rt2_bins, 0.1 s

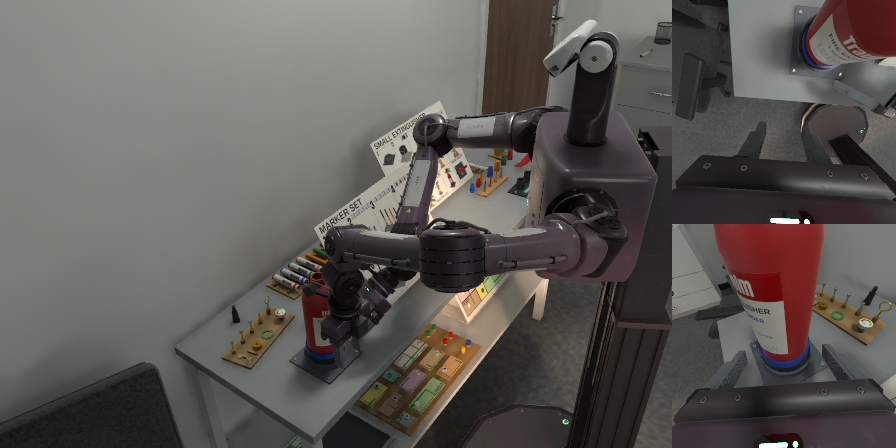R 558 62 85, 67 50 -54, 60 -80 0, 108. L 513 220 150, -1 0 -100, -50 -87 0, 50. Base. Camera 332 1135 1084, 17 -82 -54, -99 -16 -7

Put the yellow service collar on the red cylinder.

0 127 126 134 128 128 128 98 128 128 128 128 128 128 139 128 128 128
